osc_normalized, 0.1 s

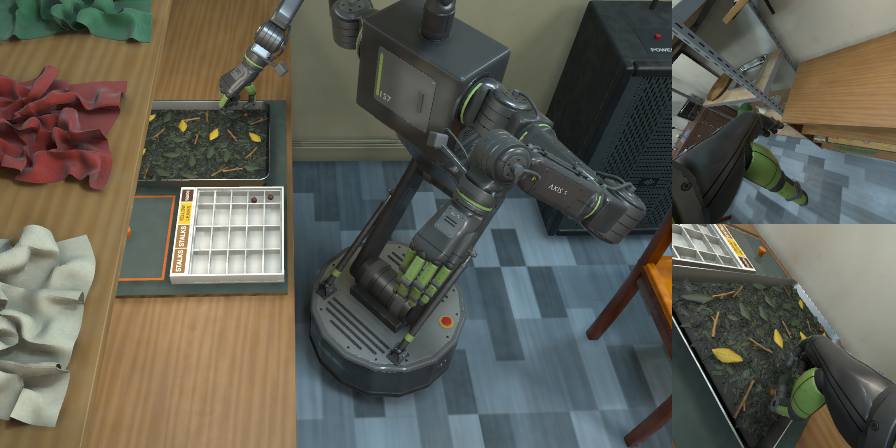R 230 -438 56, 2 -1 -100, 98 -22 3, 13, tips 17 27 106, 18 67 107, 7 43 74, -10 40 66, -22 39 59. L 460 374 386, 0 0 -100, -100 0 0, 96, tips 15 12 123, 21 -106 124, 4 -106 125, -13 -107 122, -28 -104 102. Base. Camera 1019 697 1231, -47 -44 -77, -72 69 5

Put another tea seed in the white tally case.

[-0.047, -0.005, -0.014, -0.003, -0.002, 0.019, 0.73, 0.000, 0.000, 0.000, 0.000, 0.000, 0.000, 0.000, 0.000, 0.000, 0.000, 0.000, 0.000, 0.000, 0.000, 0.000, 0.000, 0.000, 0.000, 0.000, 0.000, 0.000, -1.00, 0.000, 0.000, 0.000, 0.000, 0.000, 0.000, 0.000, 0.000, 0.000, 0.000, 0.000, 0.000, 0.000, 0.000, 0.000, 0.000, 0.000, 0.000]
